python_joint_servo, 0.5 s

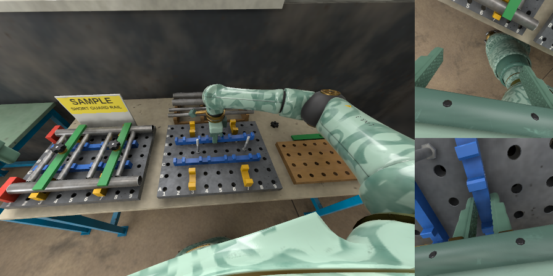R joints 81 31 -88 89 109 -104 13, 506 -150 53, -2 -2 -100, 98 -19 -1, 20. L joints 169 66 -141 123 -97 114 -172, 348 332 326, 0 -1 -100, 0 -100 1, 110. Torso joints 335. Base. Head -15 51. Camera 141 -20 524, 61 -16 -77, -26 -97 0
right.servo_j([1.420, 0.536, -1.531, 1.559, 1.903, -1.808, 0.221])
right.gripper.move(0.020)
left.servo_j([2.957, 1.154, -2.453, 2.141, -1.701, 1.996, -3.007])
left.gripper.move(0.110)
torso.move(0.335)
base.move(0.000, 0.000, 0.000)
head.move(-0.261, 0.883)

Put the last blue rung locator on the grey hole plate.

right.servo_j([1.393, 0.527, -1.533, 1.537, 1.870, -1.785, 0.203])
right.gripper.move(0.000)
left.servo_j([2.954, 1.152, -2.453, 2.138, -1.700, 1.994, -3.008])
